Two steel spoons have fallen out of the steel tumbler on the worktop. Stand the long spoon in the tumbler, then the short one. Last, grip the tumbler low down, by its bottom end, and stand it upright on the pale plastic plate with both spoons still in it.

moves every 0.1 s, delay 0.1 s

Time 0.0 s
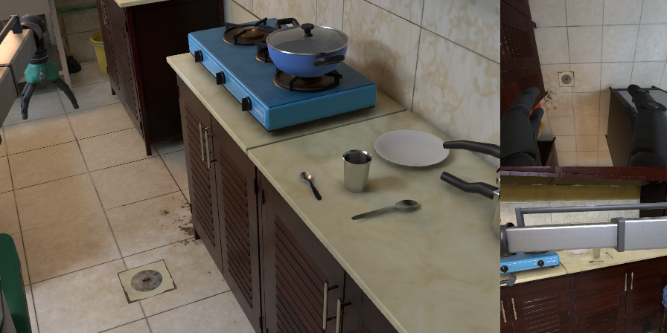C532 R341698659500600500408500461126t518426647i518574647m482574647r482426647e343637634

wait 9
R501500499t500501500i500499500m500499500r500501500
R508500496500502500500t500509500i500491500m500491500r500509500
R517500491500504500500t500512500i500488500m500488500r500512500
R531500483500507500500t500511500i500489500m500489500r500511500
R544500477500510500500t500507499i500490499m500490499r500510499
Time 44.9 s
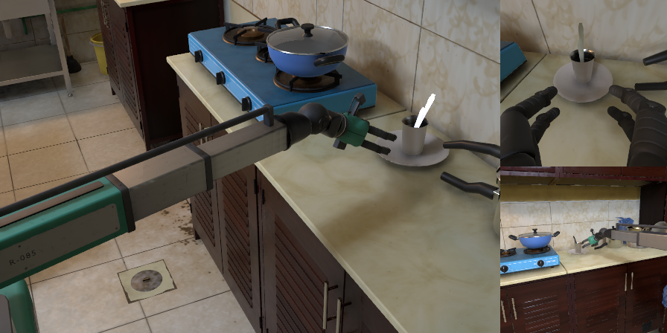C532 R570693589570550551559500419076t518454647i518546646m482546646r482453647e507662542

hold
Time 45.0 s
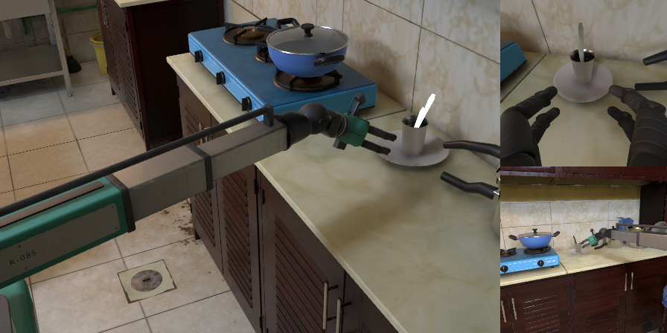C532 R570693589570550551559500419076t518454647i518546646m482546646r482453647e507662542

done
